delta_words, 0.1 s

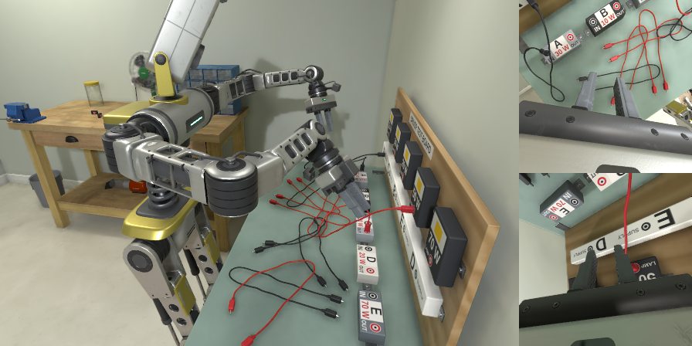R 227 412 633, 55 73 -39, 58 0 81, 27. L 242 391 1151, 22 90 -38, -86 0 -51, 27. Base. Camera 1474, -1 44 90, 100 3 0

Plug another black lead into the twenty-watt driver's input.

R left 17 down 34 away 2 cw 9 L down 1
